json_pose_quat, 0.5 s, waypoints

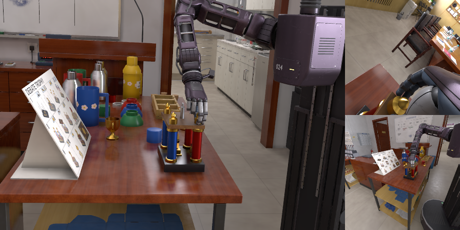R 415 -38 929, 1 -1 -100, 20 98 0, 29, tips 12 18 104, 20 59 105, 5 60 105, -8 34 53, -18 34 46. Base. Camera 1051 1065 1245, -43 -87 -23, -90 43 5
{"arm": {"position": [0.415, -0.038, 0.929], "rotation": [0.004, 0.100, 0.995, -0.003], "gripper": 0.029, "thumb": [0.012, 0.018, 0.104], "index": [0.020, 0.059, 0.105], "middle": [0.005, 0.060, 0.105], "ring": [-0.008, 0.034, 0.053], "little": [-0.018, 0.034, 0.046]}, "base": [0.000, 0.000, 0.000]}

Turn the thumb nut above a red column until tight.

{"arm": {"position": [0.413, -0.039, 0.929], "rotation": [0.000, -0.127, 0.992, 0.000], "ring": [-0.008, 0.034, 0.055], "little": [-0.018, 0.033, 0.050]}}
